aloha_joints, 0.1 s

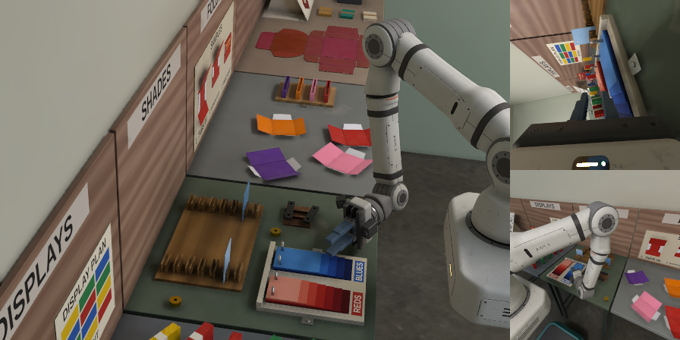R joints 43 68 129 84 78 76, 411 -33 62, 55 82 -17, -14 -11 -98, 26. Torso joints 603. Base. Camera 413 1366 1067, 11 -85 -51, -99 -16 5
[0.757, 1.194, 2.246, 1.466, 1.361, 1.326, 0.23, 0.603, 0.000, 0.000, 0.000]

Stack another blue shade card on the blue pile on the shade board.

[0.745, 1.158, 2.185, 1.380, 1.348, 1.300, 0.12, 0.603, 0.000, 0.000, 0.000]
